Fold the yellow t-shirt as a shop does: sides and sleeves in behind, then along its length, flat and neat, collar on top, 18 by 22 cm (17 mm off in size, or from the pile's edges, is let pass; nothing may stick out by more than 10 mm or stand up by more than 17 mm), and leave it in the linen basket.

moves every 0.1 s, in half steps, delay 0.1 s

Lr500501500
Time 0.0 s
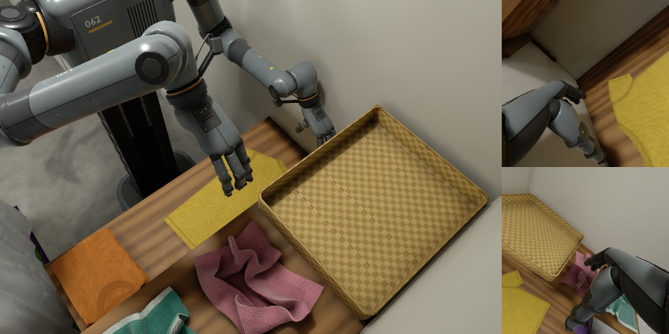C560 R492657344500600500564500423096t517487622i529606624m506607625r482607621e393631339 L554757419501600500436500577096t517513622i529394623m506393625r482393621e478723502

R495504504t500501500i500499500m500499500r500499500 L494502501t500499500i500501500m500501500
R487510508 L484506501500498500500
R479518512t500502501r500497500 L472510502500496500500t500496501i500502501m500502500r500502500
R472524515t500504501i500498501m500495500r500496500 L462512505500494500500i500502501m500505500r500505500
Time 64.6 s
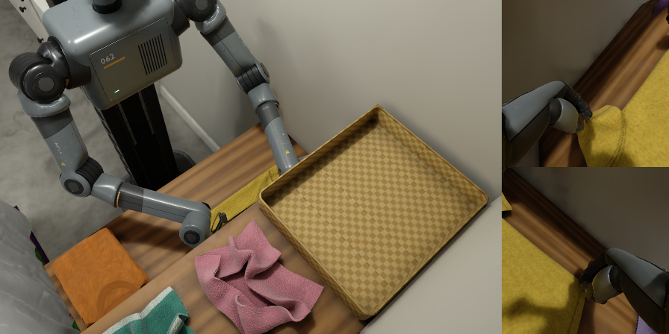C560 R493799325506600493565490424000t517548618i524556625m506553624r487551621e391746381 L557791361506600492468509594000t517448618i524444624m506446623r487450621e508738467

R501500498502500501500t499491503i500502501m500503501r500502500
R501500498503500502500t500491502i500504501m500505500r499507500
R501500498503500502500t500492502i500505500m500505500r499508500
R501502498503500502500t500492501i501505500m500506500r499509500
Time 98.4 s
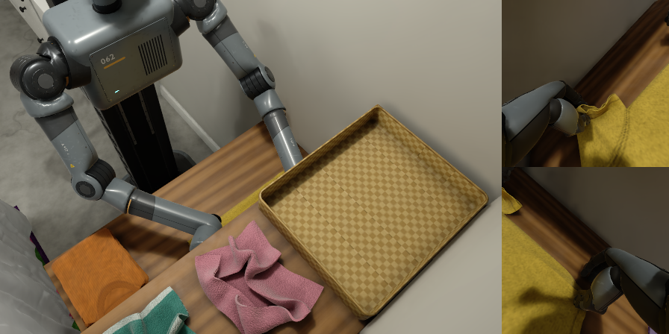C560 R499802319502600498567498426040t517519624i526575625m506575625r485576621e401741376 L565798353505599487466514593000t516453620i524443624m506443624r487448621e511732457

R500472500
R500470500
R499482502
R499494502
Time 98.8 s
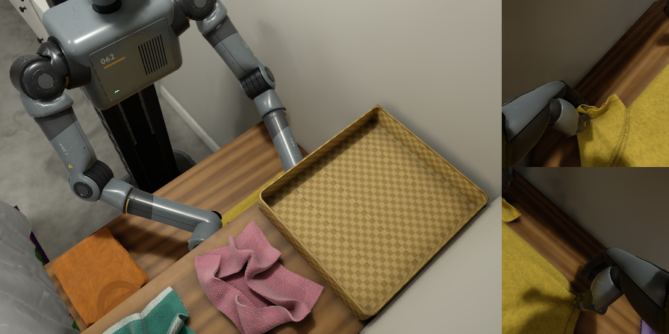C560 R499797319502600498567498426040t516519624i526576625m506576625r485576621e400741375 L565798353505599487466514593000t516453620i524443624m506443624r487448621e511732457

R500500500
hold
R502498501i500499500m500499500r500499500
R502494511500498500500
R505490524500496500500t500501500
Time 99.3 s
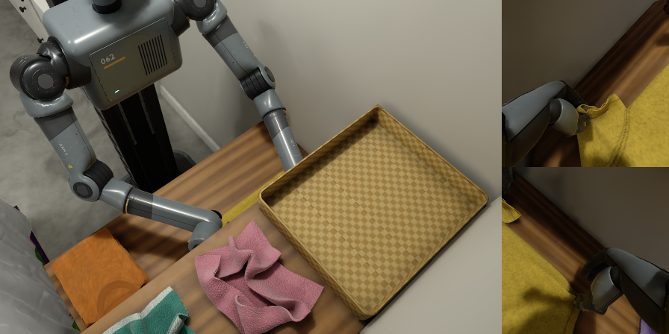C560 R499796320502600498567498426040t516518624i526575625m506575625r485575621e399741375 L565798353505599487466514593000t516453620i524443624m506443624r487448621e511732457

R508486533500494500500i500499500m500499500r500499500
R511482540498492499500t500502500i500498500m500498500r500498500
R512480548498492499500i500499500m500499500
R516478556498490499500t500502500i500499500m500498500r500498500e491506509
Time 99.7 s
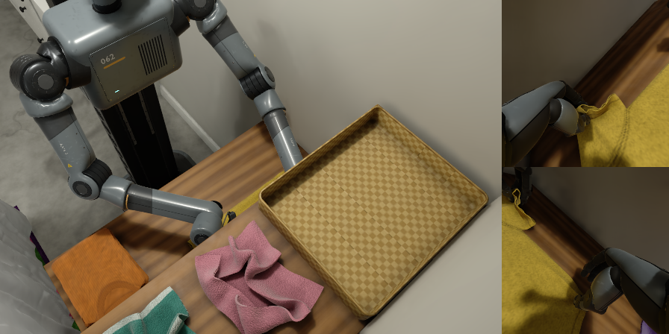C560 R501793328502600498571497430037t517520624i526573624m506573624r485573621e398743378 L565798353504599487466514593000t516453620i524443624m506443624r487448621e511732457

R519478563498488499500m500499500r500498500
R521480567498488499500r500497500
R526484570500488497500t500503500i500497500m500497500e497500500
R529490573500488497500t500501500i500499500m500499500r500497500e500496493
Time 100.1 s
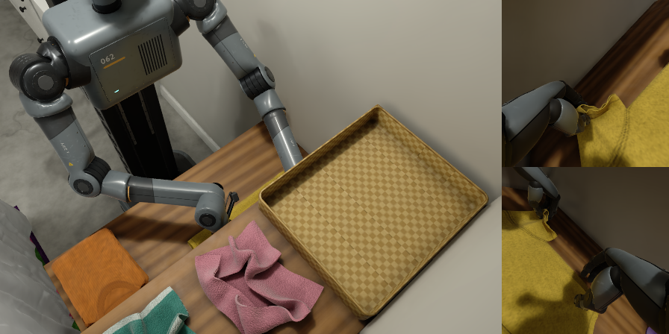C560 R505789341504600497576495435035t517521624i526573624m506572624r485571621e397744380 L565798353505599487466514593000t516453620i524443624m506443624r487448621e511732457

R531496574498488496500t500502500i500499500m500498500e506498499
R533500578498488496500m500500501r500498500e511496498
R534500576498490496500m500499500e514494495
R533500573498490496500t500502500i500498500m500498500r500498500e519492491
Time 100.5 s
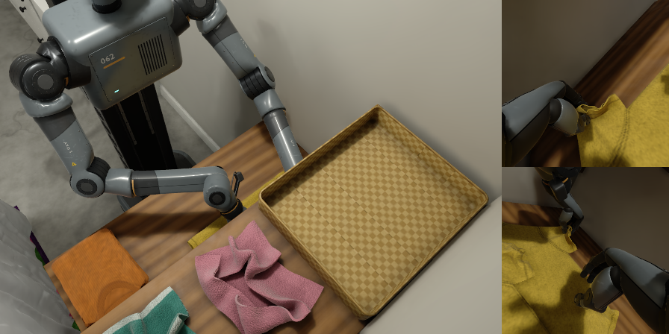C560 R513788359507600495582491443031t517523624i526572624m506571625r486568621e399743379 L565798353505599487466514593000t516453620i524443624m506443624r487448621e511732457

R533500571498490496500t500504500i500496500m500496499r500499500e522490494
R532502568498492496500t500504500i500496500m500496500r500498500e526486492
R532502562498492496500t500501500i500501500m500499500r500499500e527490500
R531502557500492497500t500501500i500501500r500499500
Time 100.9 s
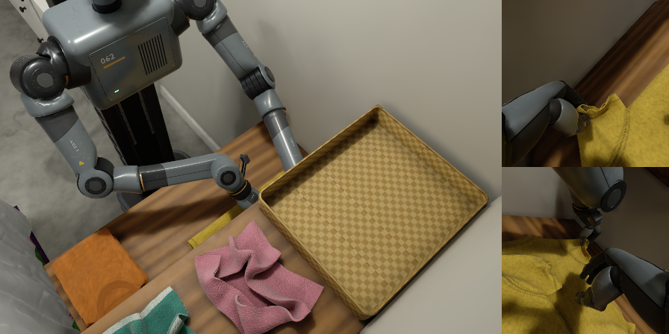C560 R520789373510599493585488449024t517527624i525568624m506567625r486566621e404741378 L565798353505599487466514593000t516453620i524443624m506443624r487448621e511732457

R528502550500492497500t500501500i500498500m500499500
R524502542500494497500i500499500m500499500r500499500
R519502536500496497500
R513502527t500501500i500497500m500499500
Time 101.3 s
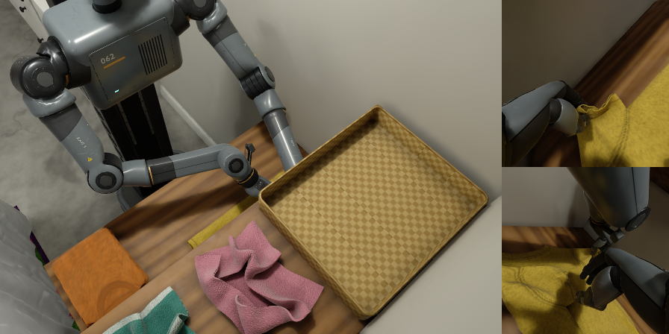C560 R525789383512599494587486453023t517527624i525568625m506566625r486566621e409741382 L565798353505599487466514593000t516453620i524443624m506443624r487448621e511732457

R508500513498498499500i500499500
R502500504t500501500i500499500m500499500
Rt500502500
Rt500501500i500498500
hold
